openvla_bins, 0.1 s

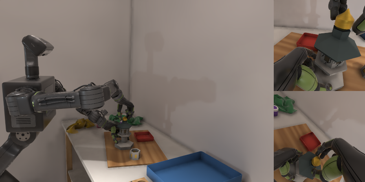R -72 156 1226, -6 98 20, 78 -9 62, 34, tips 16 22 124, 24 71 126, 6 72 125, -10 41 66, -21 39 59. L -90 299 1273, 43 83 -35, -75 12 -65, 47, tips 21 -5 124, 18 -90 125, 6 -44 73, -10 -41 64, -21 -39 58. Base. Camera 569, 3 -98 -18

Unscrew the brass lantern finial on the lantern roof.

128 129 128 126 167 136 91 128 128 128 128 128 128 128 128 128 128 128 128 128 128 128 128 128 128 128 128 128 117 128 128 128 128 128 128 128 128 128 128 128 128 128 128 128 128 128 128
